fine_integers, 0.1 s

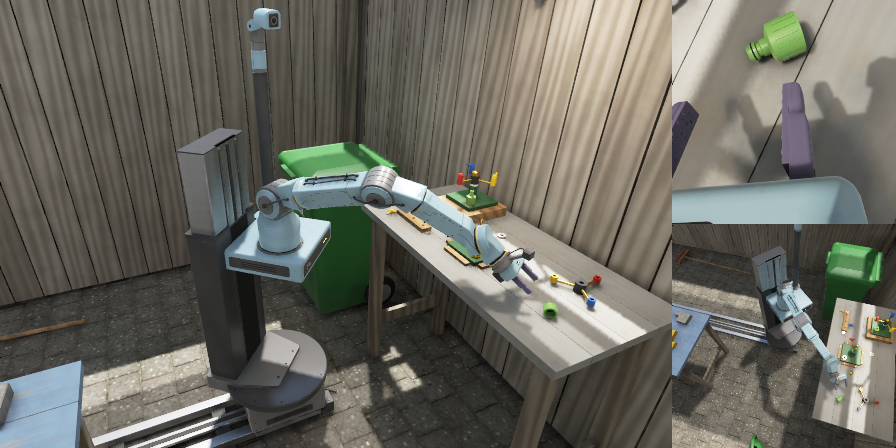R 875 -104 64, 78 -22 -58, -27 -96 0, 67. Base. Camera 656 -1247 832, -26 84 -48, 96 30 0
87508,-10353,6414,26561,-3701,13736,6746,0,0,0

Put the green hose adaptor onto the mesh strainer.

89676,-13013,5806,26247,-4459,13434,6746,6,8,4
